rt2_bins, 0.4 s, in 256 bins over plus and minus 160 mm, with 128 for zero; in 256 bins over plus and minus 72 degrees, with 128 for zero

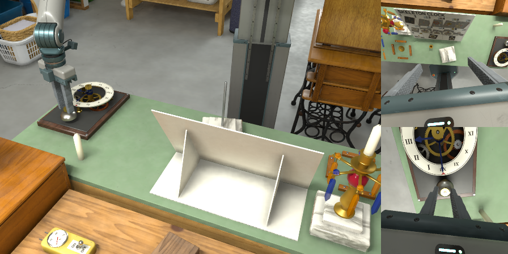R 441 -649 80, -1 0 -100, 46 89 0, 34. L 513 -99 534, 0 0 -100, 0 -100 0, 128. Base. Camera 1381 -69 788, -78 -12 -61, -17 99 1

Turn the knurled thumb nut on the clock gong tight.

0 128 128 128 128 127 89 220 128 128 128 128 128 128 0 128 128 128
